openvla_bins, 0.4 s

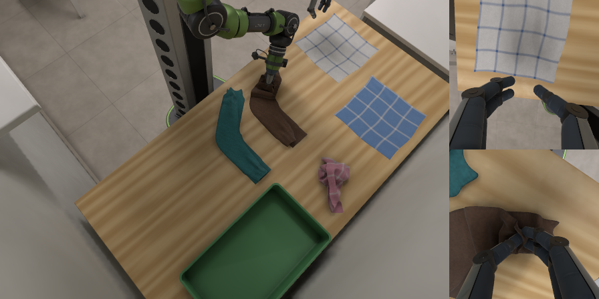R 179 -282 1099, 0 33 94, 26 -91 32, 0, tips 0 -10 146, 12 5 147, -12 5 147. L 375 -553 1094, 18 41 89, -73 67 -16, 30, tips 0 24 145, 12 -23 146, -12 -23 146. Base. Camera 1750, 1 -33 -94

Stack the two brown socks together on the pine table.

132 113 133 128 128 128 0 128 128 128 128 128 128 128 128 128 128 128 128 128 128 128 61 128 128 128 128 128 128 128 128 128 128 128 128
